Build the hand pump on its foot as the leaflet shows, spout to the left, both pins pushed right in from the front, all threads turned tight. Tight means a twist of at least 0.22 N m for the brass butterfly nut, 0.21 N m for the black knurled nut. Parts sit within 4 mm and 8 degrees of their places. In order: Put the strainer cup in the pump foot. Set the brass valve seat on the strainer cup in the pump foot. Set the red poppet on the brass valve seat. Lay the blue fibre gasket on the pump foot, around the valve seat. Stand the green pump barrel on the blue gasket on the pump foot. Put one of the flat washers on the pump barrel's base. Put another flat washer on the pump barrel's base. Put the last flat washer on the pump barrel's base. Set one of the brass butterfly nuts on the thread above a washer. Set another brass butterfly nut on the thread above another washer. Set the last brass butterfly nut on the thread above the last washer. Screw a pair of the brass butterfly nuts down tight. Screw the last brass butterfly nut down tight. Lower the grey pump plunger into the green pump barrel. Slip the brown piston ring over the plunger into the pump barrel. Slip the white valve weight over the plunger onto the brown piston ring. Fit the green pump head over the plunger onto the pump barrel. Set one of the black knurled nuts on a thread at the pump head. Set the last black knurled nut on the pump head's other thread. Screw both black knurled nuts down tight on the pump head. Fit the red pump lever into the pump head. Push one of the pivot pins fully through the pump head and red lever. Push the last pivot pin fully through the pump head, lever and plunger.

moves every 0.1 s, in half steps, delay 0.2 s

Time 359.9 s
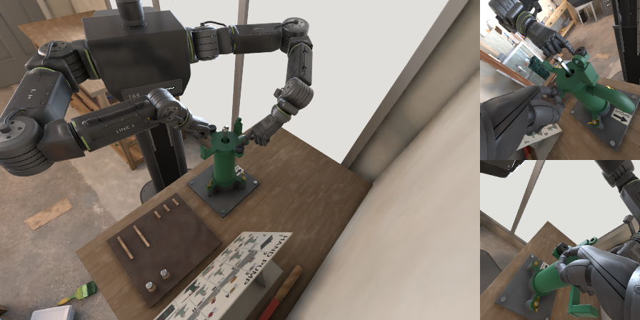C551 R471641385496600496577505563000t528566579i523593602m504534554r492532549l481531546e394595329 L525641384505600502589495546000t528435580i526406601m505466554r492469549l482469546e550586464

R524498535 L467500474i501500500e501482466
R534498538 L454498476i501498499
R541498537i499504499 L446498478i501496499
R542500527 L446502490
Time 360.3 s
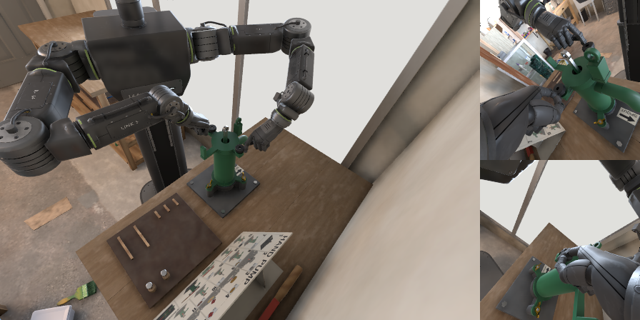C551 R471641389496600496577505564000t528566579i525586604m504534554r492532549l481531546e397595330 L524641379505600502589495546000t528435580i523414604m505466554r492469549l482469546e551584459

R545500510i497513497 L453500505i505490497
R536500490i495514496 L476500521i504493497
R518500473i494509497e495494497 L496500528i502496499
R490500464i498504498 L515500530i501499500e500510537
